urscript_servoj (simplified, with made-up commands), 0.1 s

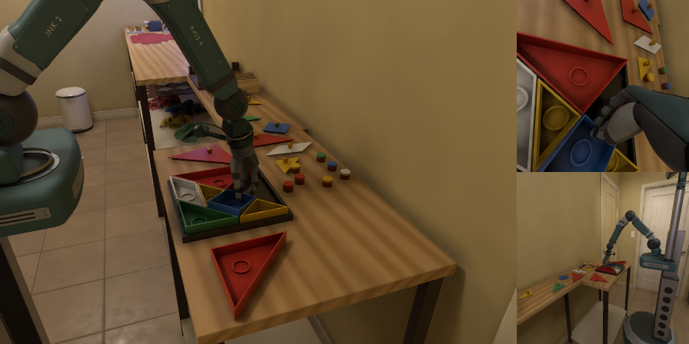R joints -7 36 117 15 -39, 497 41 25, -24 -41 -88, 67 58 -46, 0, tips 15 31 125, 22 44 118, 4 45 116. Torso joints 686. Base. Camera 266 -731 532, 29 83 -48, 94 -34 -1
servoj([-0.1148, 0.6297, 2.0421, 0.2572, -0.6807])
rq_move(255)
set_thumb([0.015, 0.031, 0.125])
set_index([0.022, 0.044, 0.118])
set_middle([0.004, 0.045, 0.116])
set_torso([0.686])
set_base([0.000, 0.000, 0.0000])

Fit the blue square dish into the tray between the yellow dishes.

servoj([-0.1160, 0.6209, 2.0424, 0.2658, -0.6792])
set_thumb([0.015, 0.034, 0.123])
set_index([0.021, 0.041, 0.119])
set_middle([0.005, 0.043, 0.117])
set_base([0.000, 0.000, 0.0003])
